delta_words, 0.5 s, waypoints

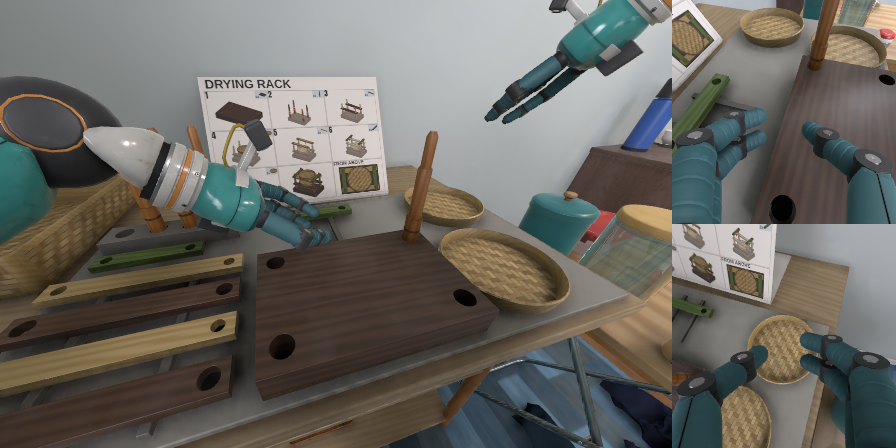R 280 47 418, -38 77 52, 81 0 59, 29, tips 0 -24 146, 12 23 147, -12 23 147. L -32 174 261, 70 59 40, 48 2 -88, 33, tips 0 26 146, 12 -24 146, -12 -24 146. Base. Head -16 33. Camera 264, 0 55 84, 100 0 0

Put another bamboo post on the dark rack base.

R right 0 tipaway 0 open 1t500500500i500500500m500500500 L left 186 away 3 ccw 15 tipright 1 close 1t500500500i500500500m500500500 B500500500
